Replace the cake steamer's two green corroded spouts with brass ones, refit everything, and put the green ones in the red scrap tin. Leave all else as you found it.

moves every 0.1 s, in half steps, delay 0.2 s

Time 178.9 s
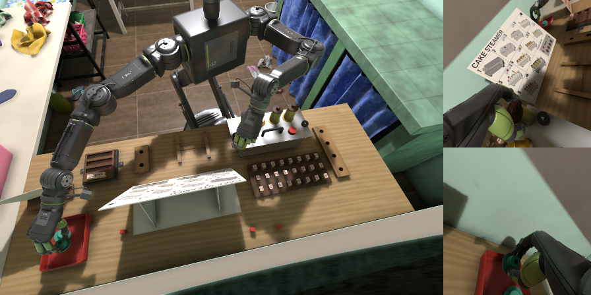C562 R367689259492591458483458411023t515525624i524563626m506563626r490543556l478542551e392645374 L520672350500600500546500589034t515478624i524429625m506429625r490460563l479460557e587635424

Lr500500497l500500498
Lt501484497l500499498
Lr500499497l500499498
Lt501483496m500508497l500499498
Lr500499498l500499498
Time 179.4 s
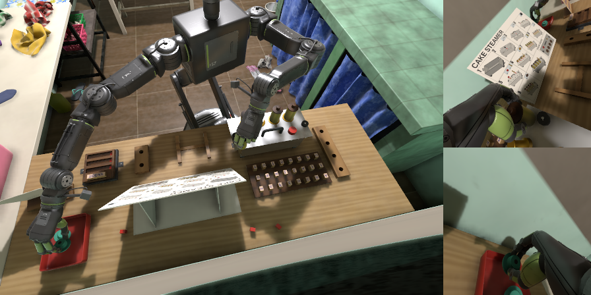C562 R367689259492591458483458411023t515525624i524563626m506563626r490543556l478542551e392645374 L520672350500600500546500589034t515478624i524430625m506429625r490460559l478459554e587635424

Li499509498m500509497l500499498
Lt501482495r500499499
Lt501481495
Lr499499499
Li498510498m500510497r499499499
Lt501480495
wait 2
L502474504
L502448504
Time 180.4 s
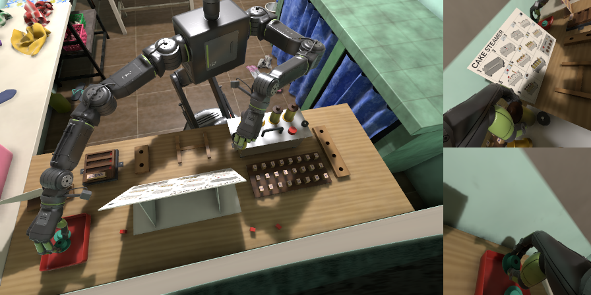C562 R367689259492591458483458411023t515525624i524563626m506563626r490543556l478542551e392645374 L520672350500600500546500589033t515478624i524430625m506429625r490457556l478458551e587635424

L500428502
L501418506
L513420523
L529434541
L548462563
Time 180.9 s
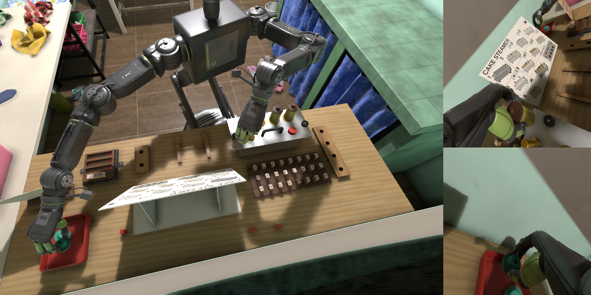C562 R367689259492591458483458411023t515525624i524563626m506563626r490543556l478542551e392645374 L520656351500600500546500589033t515478624i524430625m506429625r490457556l478458551e586626425

L558486580
L562498585
L560504584
L548530569
L534556550
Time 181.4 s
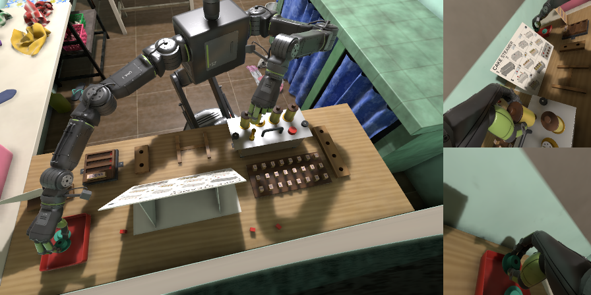C562 R367689260492591458483457411023t515525624i524563626m506563626r490543556l478542551e392645374 L535650369500600499546501589033t515478624i524430625m506429625r490457556l478458551e602626441

L519564528
Rt501521494m499490495 L505554509
L500530504
L500508502
hold
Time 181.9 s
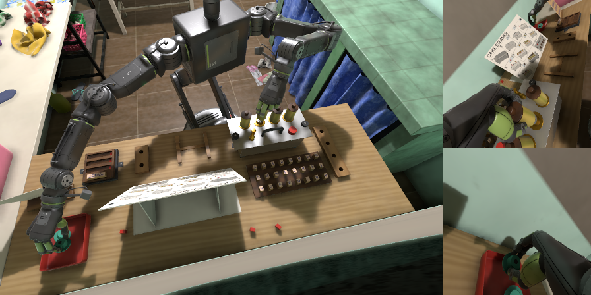C562 R367689260492591458483458411023t515525624i524563626m506563625r490543556l478542551e392645374 L541664378500600500546500589033t515478624i524430625m506429625r490457556l478458551e608635448

L500498504
hold
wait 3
L500504502
L500512502
L500516504
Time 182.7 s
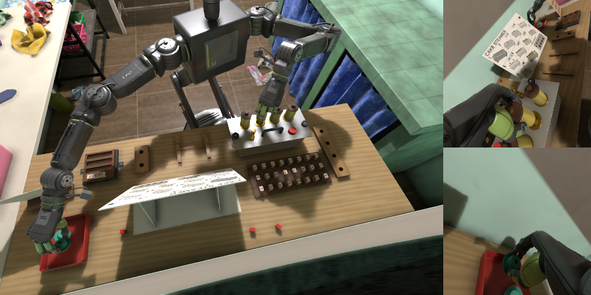C562 R367689260492591458483458411023t515525624i524563626m505563625r490543556l478542551e392645374 L541664378500600500546500589033t515478624i524430625m506429625r490457556l478458551e608635448

L500518504
L500524504
L502526504
L502516504
hold
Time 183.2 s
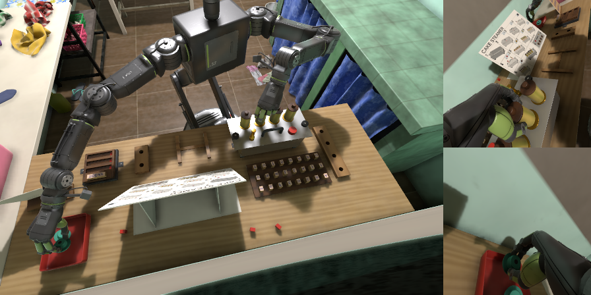C562 R367689260492591458483458411023t515525624i524563626m505563625r490543556l478542551e392645374 L541671378500600500546500589033t515478624i524430625m506429625r490457556l478458551e609638449

hold
L500498502
R502498504 Lt501485497i499508498m500508498
R503516506 L500500502t500495499i500503499m500503499
R505536505 Lt500501500i500499500m500499500
R505550505 L500500504t500503500i500496500m500497500
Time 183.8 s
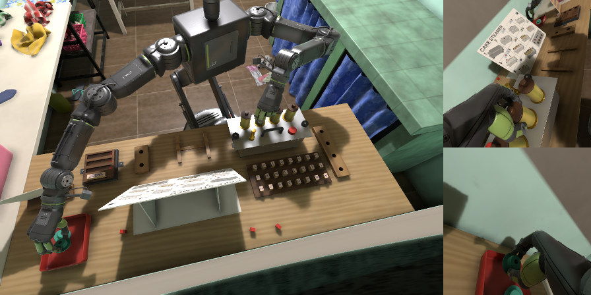C562 R367691260492591458483458411023t515525624i524563626m505563625r490543556l478542551e392646374 L541672378500600500546500589034t515478624i524430625m506429625r490457556l478458551e609639449

R507554505 Lt500504500i500495500m500495500
R503542506 Lt500510500i500490500m500489500r500500503l500502504
R503524506 Lt500507500m500492500r500501504l500501503
R501508506 Lr500502507l501502505
Rt500521494i499488496m500491497 Lr500501504l501500503
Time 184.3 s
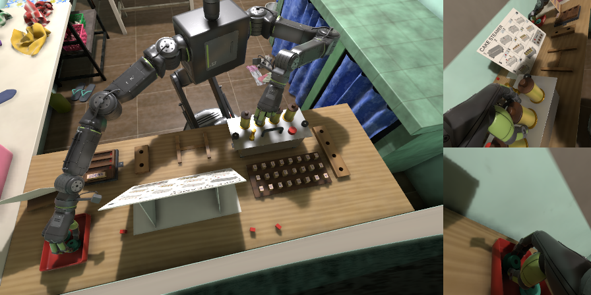C562 R368704260492591458483458411023t515525624i524563626m505563625r490543556l478542551e395652372 L541672378500600500546500589054t515487624i524420625m506419625r490458559l478460554e609639449

Lr500499503l500500503
Lr500500502l500500502
R502498504t502516496i498492497m500492497 L500494502t500505500i500495500m500495500r500500502
Rt501505499i499497499m500497499 L500478504t500517500i500483500m500483500l501500501
Rt501499500i500501500m500501500 L503456506t500523499i499480500m500477500r500501501l501500501
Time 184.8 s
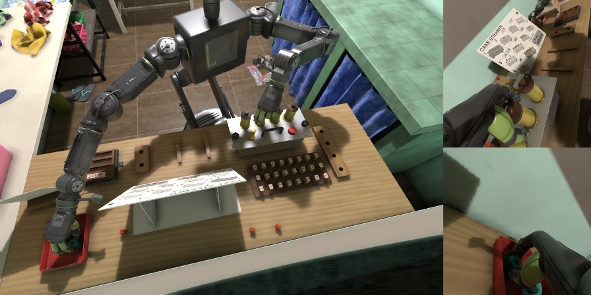C562 R368704260492590458483457411023t513525624i525562626m506564626r490543556l478542551e395652372 L541672378500600500546500589058t515489624i524417625m506417625r490459564l478460558e609639449

Rt501497500i500503500m500503500 L508434513r500501501
Rt500495500i500505500m500505500 L511422523i500493499
R502494504t501492500i500513499m500511499r500498504l501498502 L516414532i500497499r500500501l500501501e504454520
Ri499511499m500511499l501497503 L521412538e505452526
R503490506t501498501i499505500m500505500r500498507l500498505 L521414538
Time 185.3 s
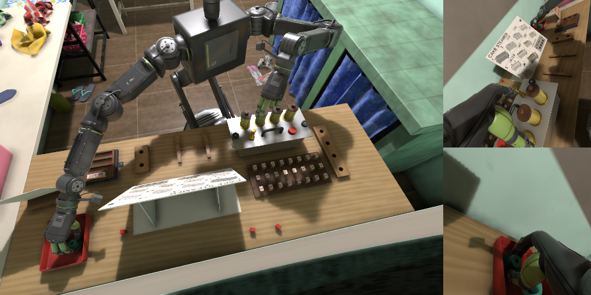C562 R368705260492591458483458411036t514519624i525570626m506570626r490542557l478541552e395652372 L543654383500600500546500589096t515512623i524395625m506394625r490460566l479461559e610630452

R503490506t501502500m501500500r500500504 L518420536
Rt501503500r500500502l500500502 L516434530
Ri500499500m500499500r500500502l501500502 L511452523
Rm500499500 L506476513
Rr500500502l501500502 L503490506
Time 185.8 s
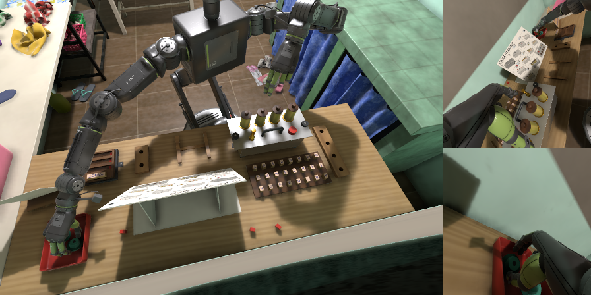C562 R368704260492591458483457411042t515518624i524575626m506575625r490541563l478539557e395651372 L547635391500600500546500589096t515512623i523396625m506394625r490460566l478461560e610621457

Rr500500502
Rl500500501
Rl500500501
hold
hold
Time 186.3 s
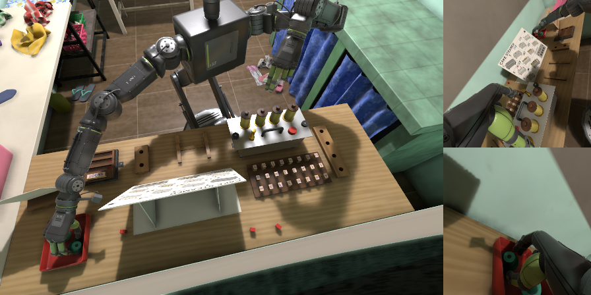C562 R368704260492591458483458411041t515519624i524575625m506574625r490541566l479539559e395651372 L548634391500600500546500589096t515512623i523396625m506394625r490460566l478461560e610621457

hold
hold
R503474512t500489500i500511500m500511500
R505454522t500477500i500523500m500523500
R506444530t500471499i500529499m500529500
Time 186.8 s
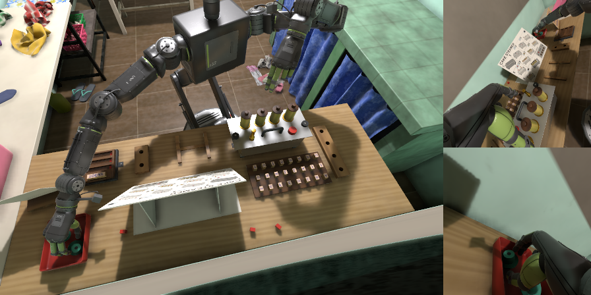C562 R369702261492591458484458411046t515516624i524577626m506577625r490541566l479539560e393650374 L548634391500600500546500589096t515512623i523396625m506394625r490460566l478461560e610621457

R508442533
R509436541502500500500
R510432549504498500500
R509430557508496499500
R510432565510496499500e464512557 Le498496498
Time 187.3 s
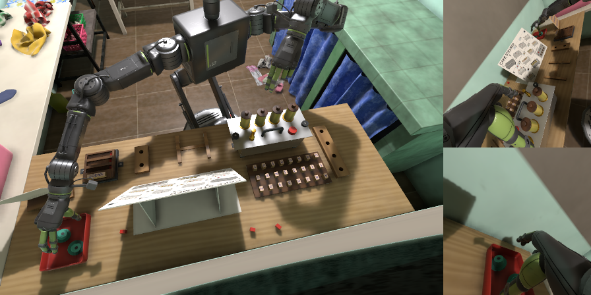C562 R370686270492591460484459410096t515488623i524606624m507606625r490541566l479539560e381642387 L548634391500600500546500589096t515512623i523396625m506394625r490460566l478461560e610621457

R512432569512494499500
R515434573512494497500
R512436569512494497500
R512438565512494499500
R511446555512494499500
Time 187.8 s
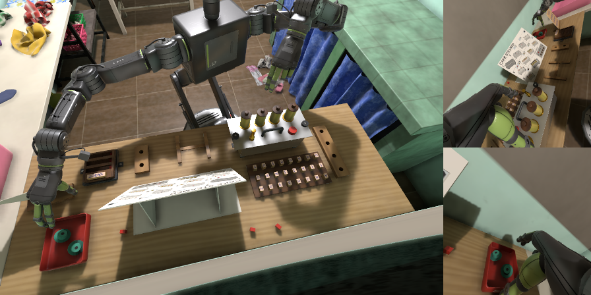C562 R373669289496595468487468406096t515488623i524606624m507606625r490541566l479539560e373646401 L548634391500600500546500589096t515512623i523396625m506394625r490460566l478461560e610620458

R509458543510496499500
R507474525
hold
hold
hold
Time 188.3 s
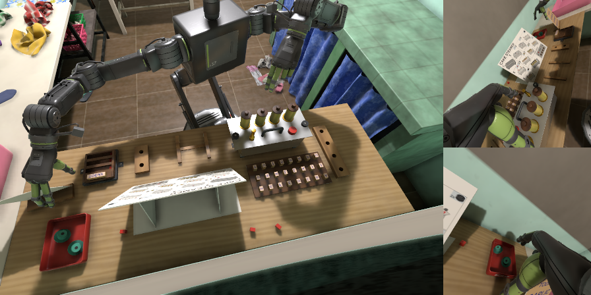C562 R374660299497596474489474404096t515488623i524606624m507606625r490541566l479539560e372647405 L548634391500600500546500589096t515512623i523396625m506394625r490460566l478461560e610620458

R502498502
hold
hold
hold
hold
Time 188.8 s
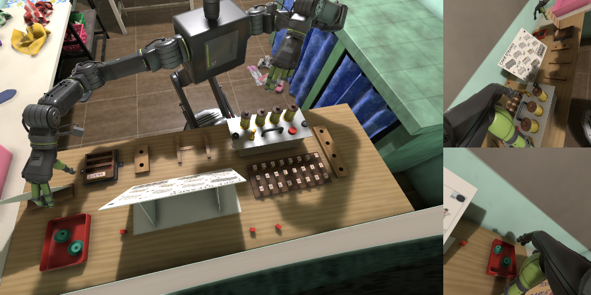C562 R374660298497597474489474404096t515488623i524606624m507606625r490541566l479539560e372647405 L548634391500600500546500589096t515512623i523396625m506394625r490460566l478461560e610620458

hold
hold
hold
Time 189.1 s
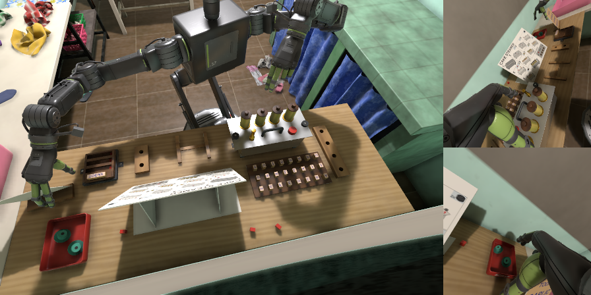C562 R374660298497597474489474404096t515488623i524606624m507606625r490541566l479539560e372647405 L548634391500600500546500589096t515512623i523396625m506394625r490460566l478461560e610620458

hold
hold
hold
hold
hold
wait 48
done
